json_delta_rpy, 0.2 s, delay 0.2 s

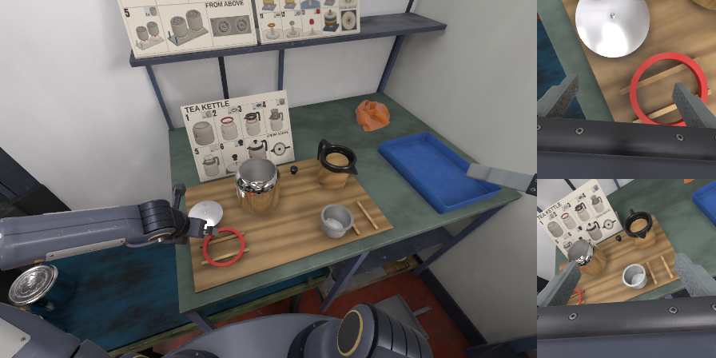R 218 -412 460, 86 10 -50, -8 -94 -33, 110. L 434 134 110, 40 -15 -90, -33 -94 1, 110. Base. Head -10 48. Camera 49 -14 720, 66 -12 -74, -18 -98 0

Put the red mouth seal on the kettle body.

{"left": {"position": {"x": -0.6, "y": -0.5, "z": -0.2}}}
